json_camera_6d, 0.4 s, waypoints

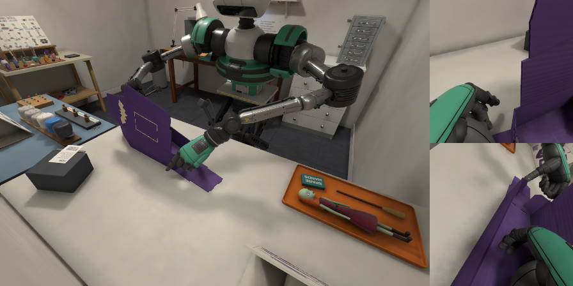R -247 -20 820, -3 81 58, 69 44 -58, 79, tips 15 -1 124, 23 95 125, 6 93 125, -10 40 67, -21 39 60. L -114 58 659, -45 43 78, 65 -45 62, 75, tips 13 17 121, 15 -101 125, 6 -44 74, -10 -40 66, -21 -39 59. Base. Camera 1272, 3 -81 -59
{"right": {"position": [-0.247, -0.020, 0.820], "rotation": [0.721, -0.386, 0.575, 0.692, 0.436, -0.575], "gripper": 0.079, "thumb": [0.015, -0.001, 0.124], "index": [0.023, 0.095, 0.125], "middle": [0.006, 0.093, 0.125], "ring": [-0.010, 0.040, 0.067], "little": [-0.021, 0.039, 0.060]}, "left": {"position": [-0.114, 0.058, 0.659], "rotation": [-0.618, -0.782, 0.077, 0.646, -0.450, 0.616], "gripper": 0.075, "thumb": [0.013, 0.017, 0.121], "index": [0.015, -0.101, 0.125], "middle": [0.006, -0.044, 0.074], "ring": [-0.010, -0.040, 0.066], "little": [-0.021, -0.039, 0.059]}, "base": [0.000, 0.000, 0.000]}

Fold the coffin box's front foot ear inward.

{"right": {"position": [-0.248, -0.007, 0.831], "rotation": [0.724, -0.402, 0.561, 0.689, 0.469, -0.553], "gripper": 0.084, "thumb": [0.015, 0.000, 0.125], "index": [0.024, 0.096, 0.126], "middle": [0.004, 0.107, 0.127], "ring": [-0.010, 0.040, 0.066], "little": [-0.021, 0.039, 0.059]}, "left": {"position": [-0.150, 0.049, 0.672], "rotation": [-0.617, -0.783, 0.079, 0.649, -0.450, 0.613], "gripper": 0.066, "thumb": [0.017, 0.008, 0.125], "index": [0.016, -0.106, 0.124], "middle": [0.007, -0.044, 0.074], "ring": [-0.010, -0.040, 0.066], "little": [-0.021, -0.039, 0.059]}, "base": [0.000, 0.000, 0.000]}
